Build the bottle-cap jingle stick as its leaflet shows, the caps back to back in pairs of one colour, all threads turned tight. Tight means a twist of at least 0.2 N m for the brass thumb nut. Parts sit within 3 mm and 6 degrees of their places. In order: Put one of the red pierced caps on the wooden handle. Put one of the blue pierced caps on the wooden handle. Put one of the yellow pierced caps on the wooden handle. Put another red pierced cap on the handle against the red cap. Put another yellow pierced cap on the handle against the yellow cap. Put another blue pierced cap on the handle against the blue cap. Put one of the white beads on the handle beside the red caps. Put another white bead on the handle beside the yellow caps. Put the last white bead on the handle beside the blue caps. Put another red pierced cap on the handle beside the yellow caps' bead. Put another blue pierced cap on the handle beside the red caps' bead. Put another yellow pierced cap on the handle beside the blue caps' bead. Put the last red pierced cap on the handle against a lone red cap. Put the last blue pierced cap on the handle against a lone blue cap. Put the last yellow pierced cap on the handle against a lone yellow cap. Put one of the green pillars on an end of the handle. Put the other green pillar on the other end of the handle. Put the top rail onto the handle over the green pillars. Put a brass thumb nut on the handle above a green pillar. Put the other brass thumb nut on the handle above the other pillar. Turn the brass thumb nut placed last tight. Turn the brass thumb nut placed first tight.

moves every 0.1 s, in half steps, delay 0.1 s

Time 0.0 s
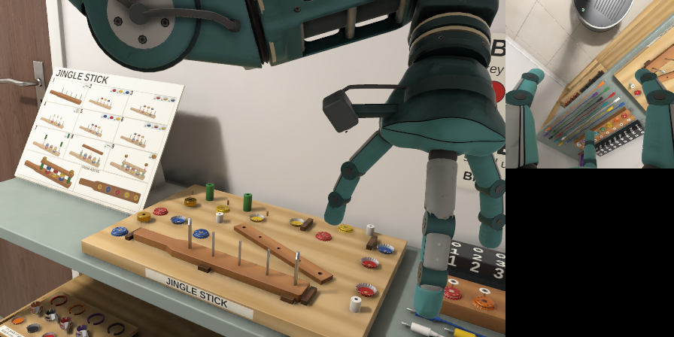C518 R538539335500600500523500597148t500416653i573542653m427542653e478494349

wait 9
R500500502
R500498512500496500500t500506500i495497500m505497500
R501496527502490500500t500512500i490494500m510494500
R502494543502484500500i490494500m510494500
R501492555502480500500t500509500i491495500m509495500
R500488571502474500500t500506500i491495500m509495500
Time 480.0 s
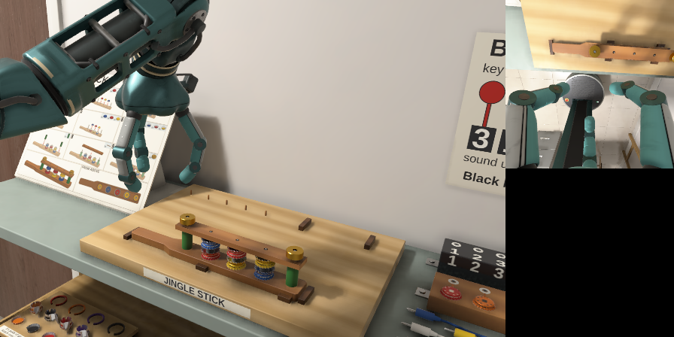C518 R467549398500600500556500417070t500456651i538522651m462522651e432516342

hold
hold
hold
hold
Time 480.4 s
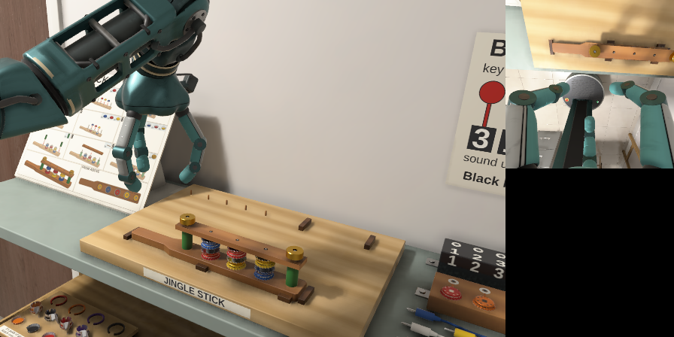C518 R467549398500600500556500417070t500456651i538522651m462522651e432516342

done
